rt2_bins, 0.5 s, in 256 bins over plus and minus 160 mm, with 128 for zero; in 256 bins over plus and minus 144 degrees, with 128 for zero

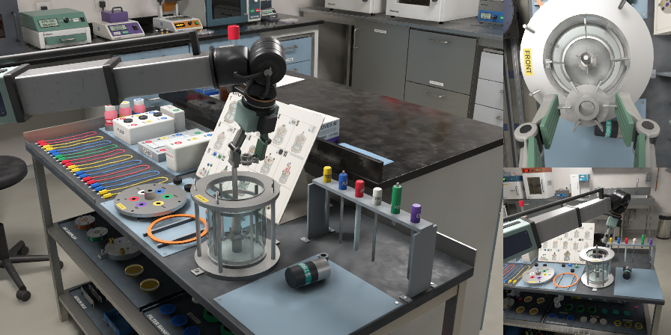R 663 -420 1051, 1 32 -95, 100 0 0, 55. Base. Camera -18 -1361 1501, 55 75 -38, 80 -60 -2

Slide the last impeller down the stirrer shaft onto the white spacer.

0 128 145 125 128 128 128 134 128 128 128
